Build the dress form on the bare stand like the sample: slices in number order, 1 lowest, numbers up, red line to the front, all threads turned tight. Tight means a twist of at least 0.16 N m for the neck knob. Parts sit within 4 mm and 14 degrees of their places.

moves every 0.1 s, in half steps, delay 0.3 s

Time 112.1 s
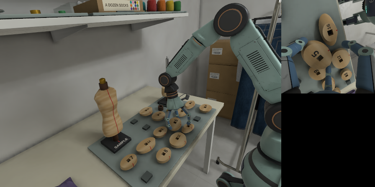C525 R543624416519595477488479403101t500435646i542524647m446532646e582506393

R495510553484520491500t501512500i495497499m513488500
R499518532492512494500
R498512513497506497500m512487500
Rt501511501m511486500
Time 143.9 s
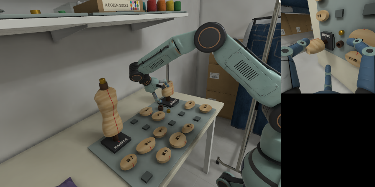C525 R522597454549573548419558494103t500441647i551530646m449530646e564517392

R457514405492528526500
R457514405492528526500
R459514404494526525500
R459516404494526525500
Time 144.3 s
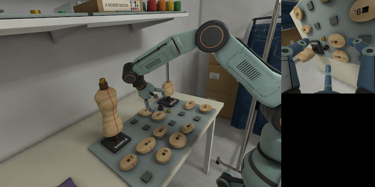C525 R511600430541585534409539512103t500441647i551530646m449530646e562516385

R457516405492528526500
R458520407492528524500
R460524406491528522500
R459528404490528520500
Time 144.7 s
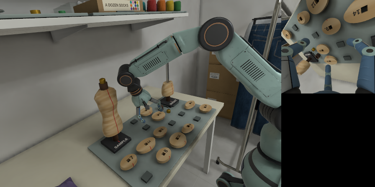C525 R501604408529593523407522530103t500441647i551530646m449530646e562514379

R458532407490528520500
R459536409488530519500
R461540410487530517500
R463544414486528515500
